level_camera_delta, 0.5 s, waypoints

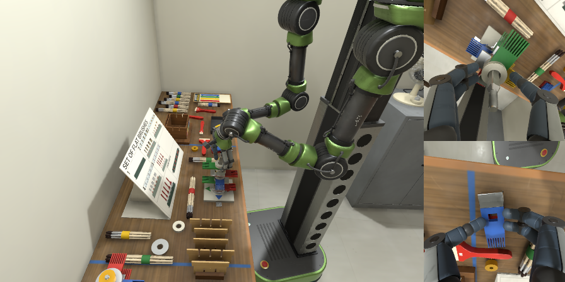R 101 789 1034, 0 100 0, 19 0 -98, 25, tips 0 -21 129, 12 21 131, -12 21 131. L 61 637 739, 0 100 0, -49 0 87, 53, tips 0 36 145, 12 -35 147, -12 -34 147. Base. Camera 808, 2 59 81, 100 -4 0

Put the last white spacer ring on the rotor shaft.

R503461482500487500485t500511494i500490496m500492496 L489474493500503501501t500500500i500500500m500500500 B500500500
